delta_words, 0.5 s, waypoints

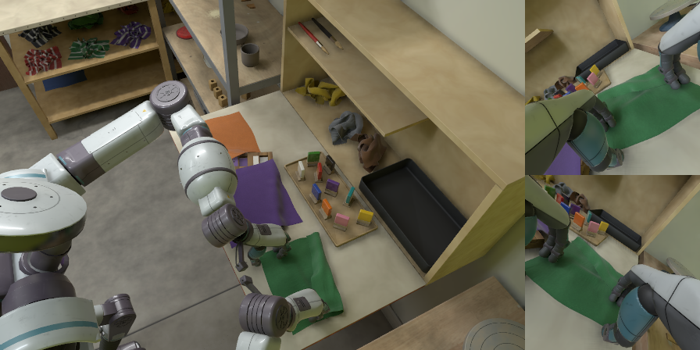R 89 1066 344, -3 100 -1, 90 3 43, 47, tips 21 25 153, 30 93 155, 6 92 154. L 12 1066 518, -3 100 -1, -90 -4 -44, 47, tips 22 -24 153, 30 -92 154, 6 -92 154. Base. Camera 1088, 0 80 61, 100 0 0

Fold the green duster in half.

R down 4 tipaway 1 tipright 3 close 1t500500500i500497500m500500500 L down 6 tipaway 1 tipright 3 open 1t499500500i500500500m500500500 B500500500
